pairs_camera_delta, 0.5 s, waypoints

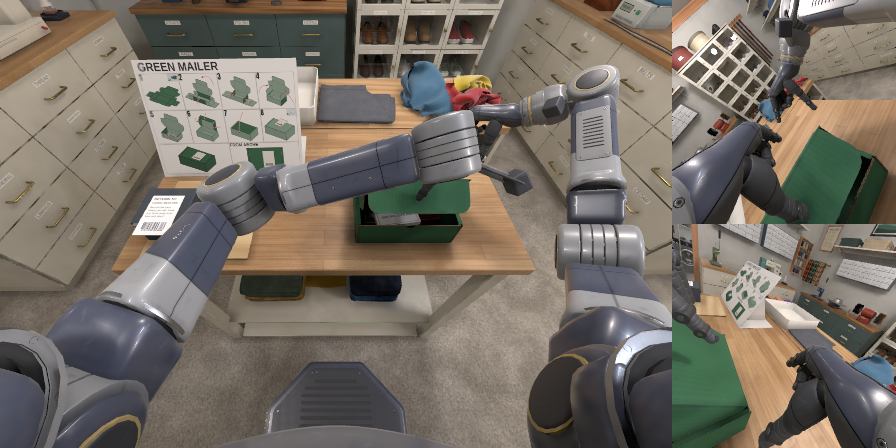R 302 -189 622, -38 60 70, -66 -71 25, 71, tips 15 -12 123, 15 103 124, 6 44 74, -10 40 66, -21 39 59. L 192 -102 513, 1 34 94, -47 83 -30, 67, tips 16 8 123, 15 -104 124, 6 -43 74, -10 -40 66, -21 -39 60. Base. Head 0 54. Camera 542, 0 -58 -81

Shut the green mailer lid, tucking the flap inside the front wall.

R: position x=-37 y=-2 z=+12 rotation rx=+5.6 ry=-5.5 rz=-19.3 thumb thumb_x=+0 thumb_y=+0 thumb_z=+1 index index_x=+0 index_y=+2 index_z=+0 middle middle_x=+0 middle_y=+0 middle_z=-1 ring ring_x=+0 ring_y=+0 ring_z=+0 little little_x=+0 little_y=+0 little_z=+0 | L: position x=+0 y=+0 z=+0 rotation rx=+0.1 ry=+0.1 rz=+0.0 grip=-1 thumb thumb_x=+1 thumb_y=-1 thumb_z=+1 index index_x=+0 index_y=-2 index_z=-1 middle middle_x=+0 middle_y=+0 middle_z=-1 ring ring_x=+0 ring_y=+0 ring_z=+0 little little_x=+0 little_y=+0 little_z=+0 | base forward=+0 left=+0 turn_left=+0.0 | head pan=-0.1 tilt=-0.1
